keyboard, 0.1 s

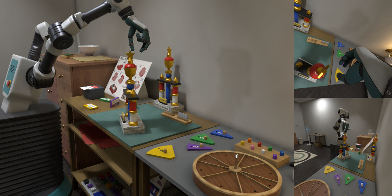R -43 97 1179, -11 98 -15, 98 13 15, 23, tips 15 28 124, 24 66 125, 6 66 125, -10 41 66, -22 39 60. Base. Camera 1210, 0 27 96, 100 0 0

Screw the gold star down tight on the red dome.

> d3 r1 w3 k1 q4
